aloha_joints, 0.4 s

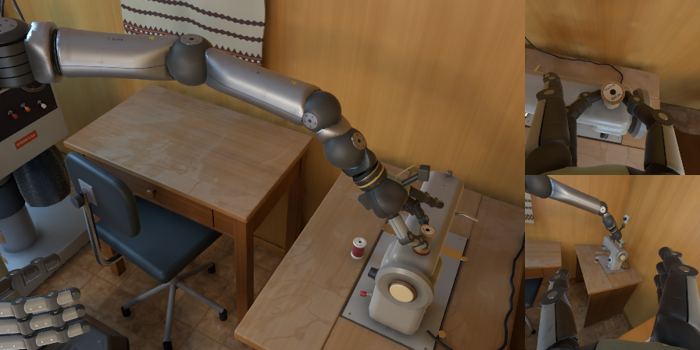R joints 16 36 -1 134 -56 -3 139, 498 -57 427, 46 88 -8, 85 -41 34, 126, tips 0 -75 145, 23 74 147, 0 74 147, -23 74 147. L joints 86 38 -91 45 -38 -10 -169, 876 435 263, 74 9 -67, 13 -99 1, 23, tips 0 21 144, 23 -83 144, 0 -20 146, -23 -83 144. Torso joints 696. Camera 902 -250 932, -37 66 -65, 87 49 1
[1.499, 0.666, -1.596, 0.793, -0.656, -0.176, -2.957, 0.18, 0.000, 0.021, 0.144, 0.023, -0.083, 0.144, 0.000, -0.020, 0.146, -0.023, -0.083, 0.144, 0.280, 0.636, -0.022, 2.346, -0.970, -0.051, 2.419, 1.00, 0.000, -0.075, 0.145, 0.023, 0.074, 0.147, 0.000, 0.074, 0.147, -0.023, 0.074, 0.147, 0.696]

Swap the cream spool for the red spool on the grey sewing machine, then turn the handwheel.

[1.567, 0.670, -1.687, 0.817, -0.668, -0.144, -2.889, 0.06, 0.000, 0.012, 0.141, 0.023, -0.088, 0.140, 0.000, -0.006, 0.141, -0.023, -0.088, 0.140, 0.274, 0.635, -0.022, 2.345, -0.968, -0.051, 2.412, 1.00, 0.000, -0.075, 0.145, 0.023, 0.074, 0.147, 0.000, 0.074, 0.147, -0.023, 0.074, 0.147, 0.697]
